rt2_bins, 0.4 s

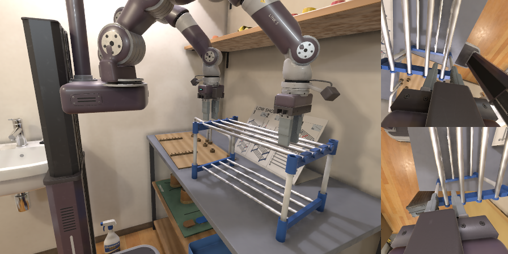R 445 -466 275, 1 1 -100, 98 20 1, 33. L 383 -144 278, 0 -1 -100, -98 -19 0, 33. Base. Camera -12 -841 446, 39 88 -26, 92 -40 2

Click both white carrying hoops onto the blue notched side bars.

0 129 128 130 128 128 128 164 128 129 130 128 128 128 164 128 128 128
